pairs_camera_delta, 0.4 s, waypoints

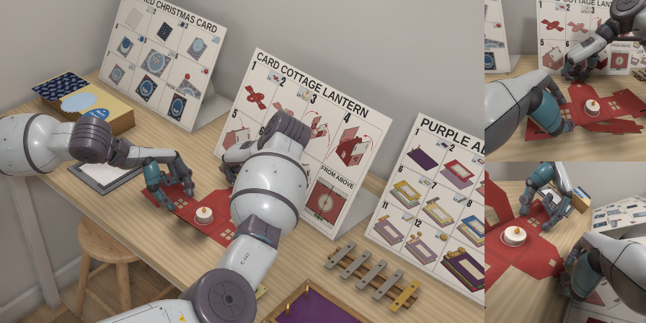R 3 66 1516, 4 73 68, -76 -42 50, 4, tips 25 41 133, 26 77 135, 9 54 93. L -150 85 1462, 45 86 23, -63 49 -61, 26, tips 22 -26 153, 22 -89 155, 9 -55 79. Base. Camera 1006, 0 -78 -63

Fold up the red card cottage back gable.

R: position x=+0 y=+4 z=+2 rotation rx=-0.1 ry=+0.1 rz=+0.0 grip=-4 thumb thumb_x=+0 thumb_y=+5 thumb_z=+0 index index_x=+1 index_y=-7 index_z=+0 middle middle_x=-1 middle_y=+0 middle_z=+0 | L: position x=+0 y=+2 z=+1 rotation rx=+0.0 ry=-0.1 rz=+0.1 grip=-15 thumb thumb_x=-1 thumb_y=-9 thumb_z=-2 index index_x=+1 index_y=+10 index_z=-2 middle middle_x=+0 middle_y=+1 middle_z=+1 | base forward=+0 left=+0 turn_left=+0.0
